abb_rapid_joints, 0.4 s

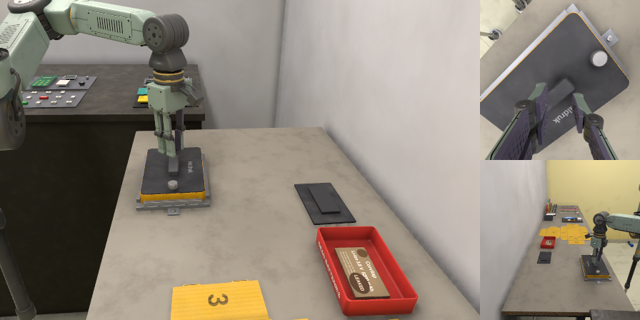R joints -94 108 77 131 68 88 4, 537 141 87, 0 0 -100, 68 73 0, 28. Torso joints 616. Base. Camera 566 -630 459, 14 87 -47, 99 -14 3
MoveAbsJ [-94.3,108.0,76.6,131.5,68.0,87.6,4.0], vmax, fine, tool0;
g_MoveTo 28.3;
Set_torso [615.9];
Set_base [0.0,0.0,0.0];

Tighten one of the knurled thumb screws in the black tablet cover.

MoveAbsJ [-96.3,108.4,77.0,129.8,67.8,87.8,-42.0], vmax, fine, tool0;
Set_torso [614.3];
